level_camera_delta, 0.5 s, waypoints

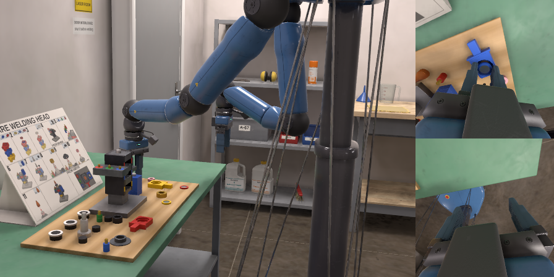R 71 425 1848, 0 100 0, 24 0 97, 94. L -247 490 1676, 0 100 0, 69 0 72, 29. Base. Camera 1395, 1 21 98, 100 -3 0

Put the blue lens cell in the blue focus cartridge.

R500501500500500500500 L500506500500501500515 B500501500
